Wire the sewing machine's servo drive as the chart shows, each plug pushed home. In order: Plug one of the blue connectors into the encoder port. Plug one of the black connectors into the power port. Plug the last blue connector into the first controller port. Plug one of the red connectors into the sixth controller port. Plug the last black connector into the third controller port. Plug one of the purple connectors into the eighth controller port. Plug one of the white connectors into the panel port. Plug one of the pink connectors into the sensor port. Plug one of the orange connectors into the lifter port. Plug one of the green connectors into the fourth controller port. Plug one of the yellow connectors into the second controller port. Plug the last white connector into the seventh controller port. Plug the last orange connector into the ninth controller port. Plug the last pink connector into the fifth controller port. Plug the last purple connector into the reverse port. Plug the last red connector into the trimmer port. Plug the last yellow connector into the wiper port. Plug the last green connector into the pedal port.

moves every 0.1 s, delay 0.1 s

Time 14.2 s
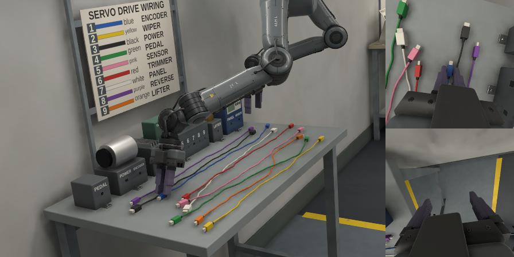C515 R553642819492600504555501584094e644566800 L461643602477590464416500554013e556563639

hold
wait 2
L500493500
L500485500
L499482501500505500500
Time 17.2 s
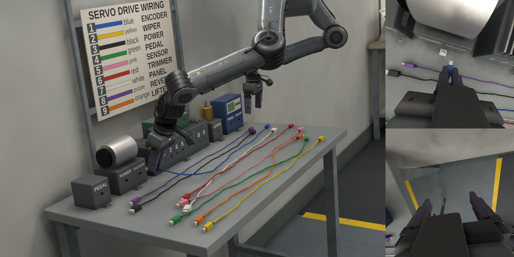C515 R553642819491600504555501584094e644566800 L453630625463590522551500586013e549548625

L495509506500504500500
L497507504
L498504503
L499502501
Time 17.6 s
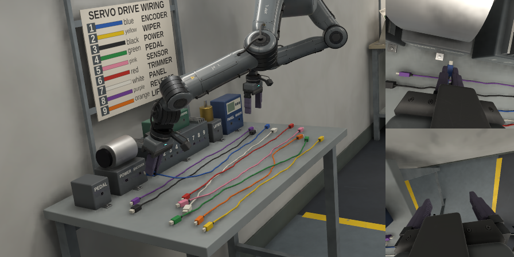C515 R553642819491600504555501584094e644566800 L451634627465591524557500582013e544549626

hold
hold
hold
L497500501
L494499502
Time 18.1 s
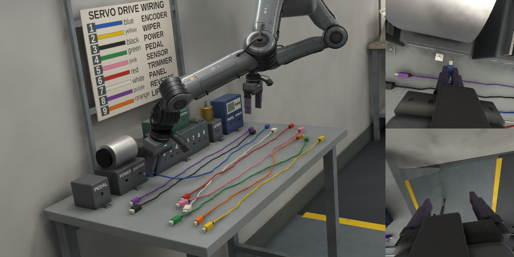C515 R553642819492600504555501584094e644566800 L451634628465591524557500582013e544549627

L493499503
L494500504
L494500505
L494500505
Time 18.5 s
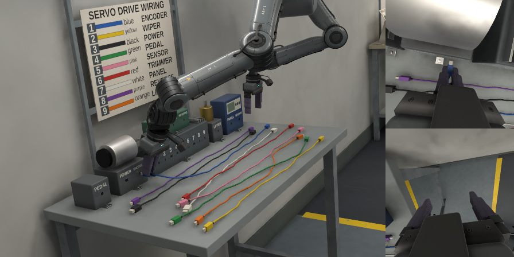C515 R553642819492600504555501584094e644566800 L448634629465591524557500582013e541549628

L494499504
L493498504
L493498504
L493498504
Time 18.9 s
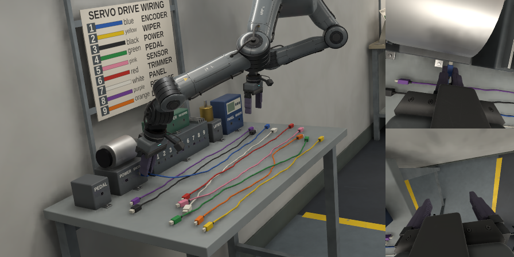C515 R553642818492600504555501584094e644566800 L447634630466591523557500582013e539549629

hold
hold
L493499505502500503500
L491499506503500504500
